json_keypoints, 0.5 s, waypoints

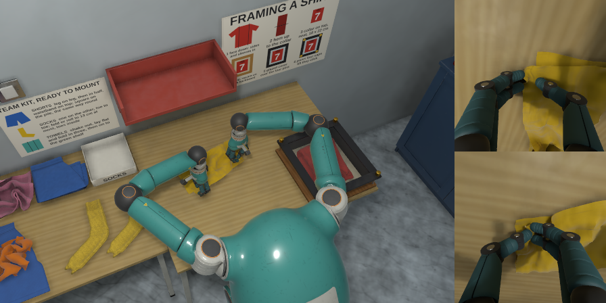R 538 -77 34, -1 1 -100, -16 99 1, 0, tips 0 -5 142, 12 8 144, -12 8 144. L 469 127 17, 0 1 -100, 98 19 0, 17, tips 0 17 144, 12 -17 146, -12 -18 146. Base. Camera -378 395 1491, 53 -25 -81, -41 -91 1
{"right": {"points": [538.7, -78.1, 154.3, 539.2, -86.9, 34.2, 536.1, -67.2, 34.4], "thumb": [0.0, -5.2, 141.5], "index": [11.5, 7.7, 143.8], "middle": [-11.5, 7.9, 143.8]}, "left": {"points": [469.1, 126.3, 136.7, 487.2, 130.8, 16.8, 450.9, 123.7, 16.7], "thumb": [0.0, 17.0, 144.0], "index": [11.5, -16.8, 146.1], "middle": [-11.5, -17.5, 145.9]}, "base": [0.0, 0.0, 0.000]}

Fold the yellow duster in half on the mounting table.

{"right": {"points": [538.9, -78.1, 154.3, 539.4, -86.9, 34.2, 536.3, -67.2, 34.4], "thumb": [0.0, 10.5, 132.4], "index": [11.5, -4.5, 137.8], "middle": [-11.5, -3.6, 138.7]}, "left": {"points": [475.6, 127.7, 134.0, 484.7, 130.6, 14.0, 465.1, 126.8, 14.1], "thumb": [0.0, -6.0, 133.8], "index": [11.5, 3.2, 138.3], "middle": [-11.5, 2.5, 138.6]}}
